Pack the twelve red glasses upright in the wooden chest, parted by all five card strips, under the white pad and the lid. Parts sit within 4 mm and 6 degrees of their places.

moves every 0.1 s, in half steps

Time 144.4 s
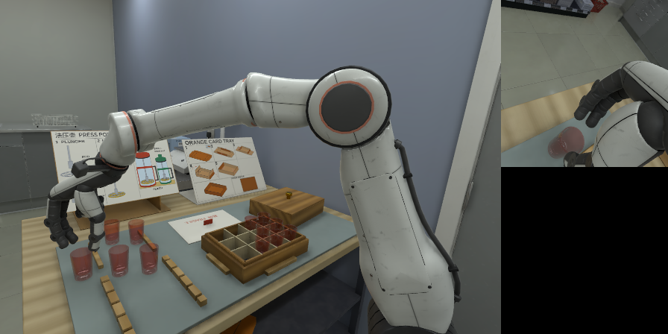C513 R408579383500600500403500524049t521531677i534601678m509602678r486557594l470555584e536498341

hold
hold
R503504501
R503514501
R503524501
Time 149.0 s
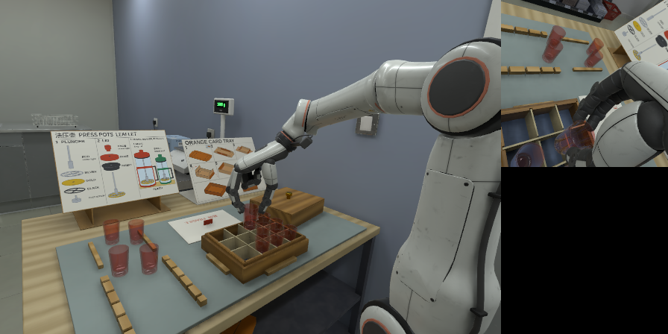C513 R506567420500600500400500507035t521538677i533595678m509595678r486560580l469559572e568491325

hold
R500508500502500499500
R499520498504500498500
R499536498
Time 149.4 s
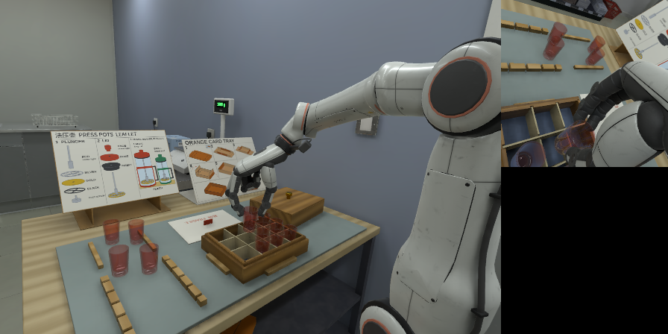C513 R505570420500600501400500507035t521538677i533595678m509595678r486560580l469559572e568491325

R502548499
R502552499
R502550499
R502538499
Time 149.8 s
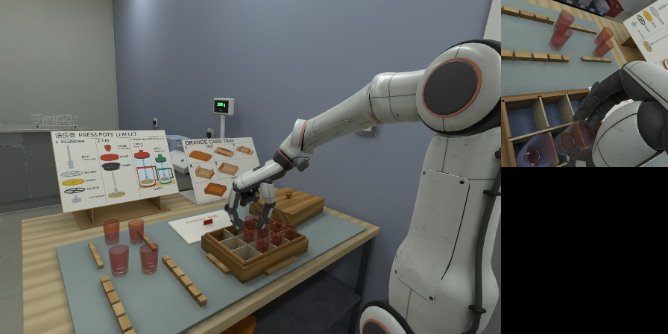C513 R505581420501600501400500507035t521538677i533595678m509595678r486560580l469559572e567491327

R502526499
R499516498
R500510500
R502506499
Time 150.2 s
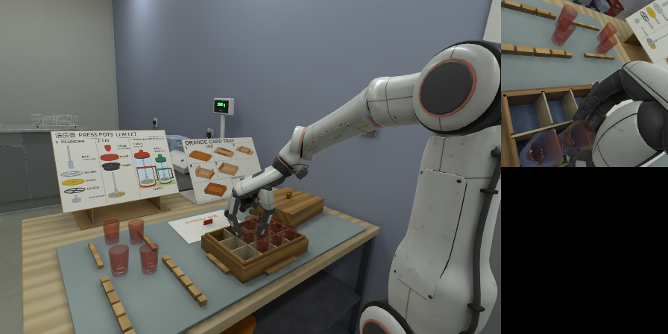C513 R505585420500600501400500507035t521538677i533595678m509595678r486560580l469559572e567491328

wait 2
R500498500t500509498i500496499m499496499
Rt500503500i500499500m500498500
Rt500499500i500501500m500501500
R502498499t500499500
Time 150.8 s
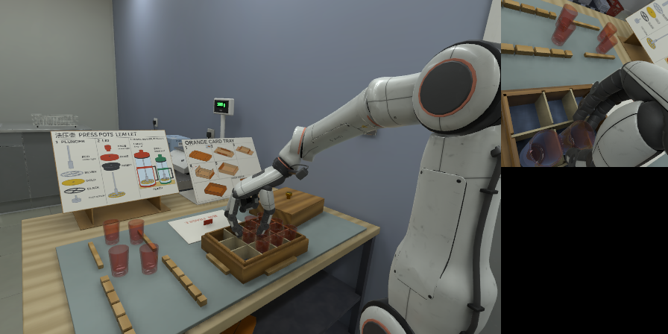C513 R505585420500600501400500507037t521537677i534595678m509595678r486560580l469559572e567491328

R502498499t500498500i500502500m500502500
Rt500498500i500502500m500503500
Rt500495500i500505500m500505500r500499502l500499502
Rr500498506l500499504
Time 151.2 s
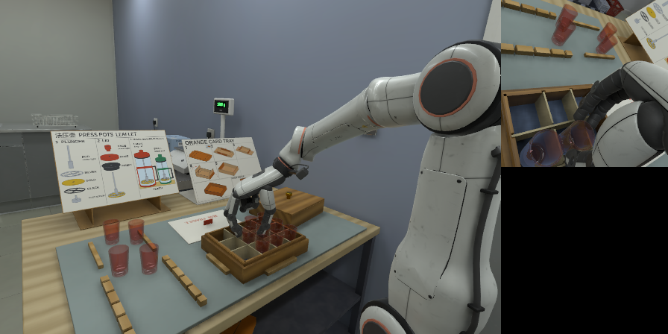C513 R505585420500600502400500507043t521534677i534599678m509599678r486560580l469559573e567491328

Rr500499505l500498504
R500496500r500498509l501498507
R500486500r500499507l501498506
R499470498r500499506l500501504
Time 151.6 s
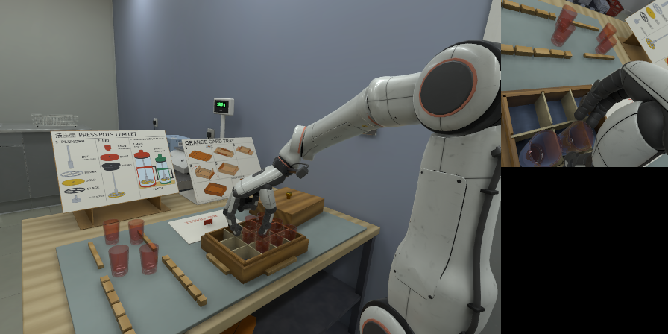C513 R505584420500600501400500507049t521531677i534601678m509601678r486557591l469556581e567491328

R499448498r500500503l500500502
R494428496l501500502
R479424492
R461432484l501499501
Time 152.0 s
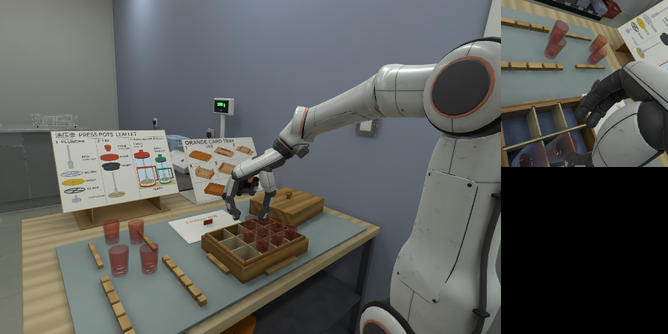C513 R503570419500600502400500507049t521531677i534601678m509601678r486557593l470556584e568491324

R442448477498508501500l500499501
R426464469498514501500
R412482464500514500500
R407496462501512502500
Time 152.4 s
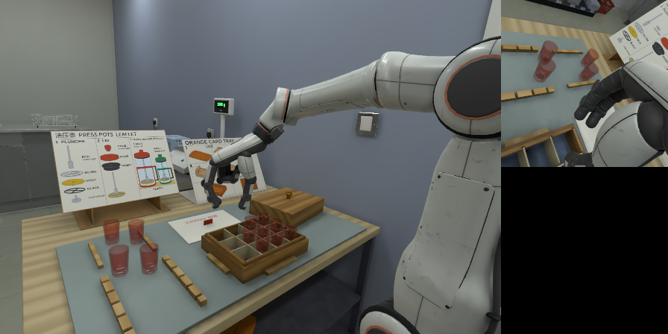C513 R488562413501600501401501515049t521531677i534601678m509601678r486557594l470555584e570491323

R407500462502512504500
R407500462502512504500
R406500460499512503500
R407500462499512503500
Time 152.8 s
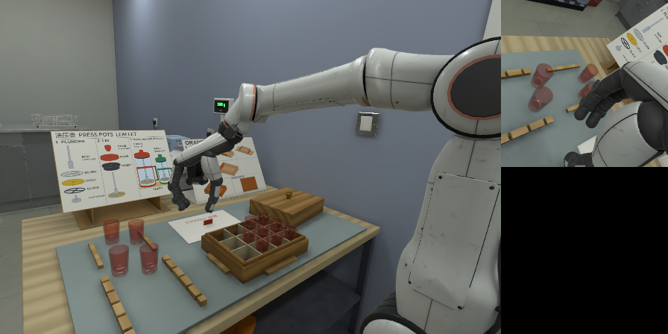C513 R467562404502600500403502524049t521531677i534601678m509601678r486557594l470555584e569491326

R407500462500512504500
R407500462502512504500
R405502462502512504500
R407506462500512504500
